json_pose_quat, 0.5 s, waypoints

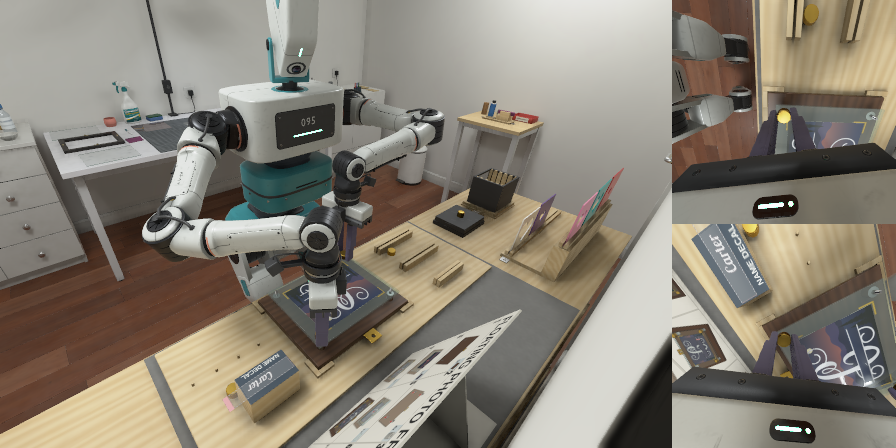R 518 -264 68, 0 0 -100, -79 61 0, 24. L 352 -40 68, 0 0 -100, 99 17 0, 24. Base. Camera 864 -563 626, -61 58 -53, 68 74 3
{"right": {"position": [0.518, -0.264, 0.068], "rotation": [0.002, -0.442, 0.897, 0.001], "gripper": 0.024}, "left": {"position": [0.352, -0.040, 0.068], "rotation": [0.000, 0.645, 0.764, 0.000], "gripper": 0.024}, "base": [0.000, 0.000, 0.000]}

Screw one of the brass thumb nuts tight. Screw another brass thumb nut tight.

{"right": {"rotation": [0.001, -0.593, 0.805, 0.002], "gripper": 0.038}, "left": {"rotation": [0.000, 0.500, 0.866, 0.000], "gripper": 0.034}}
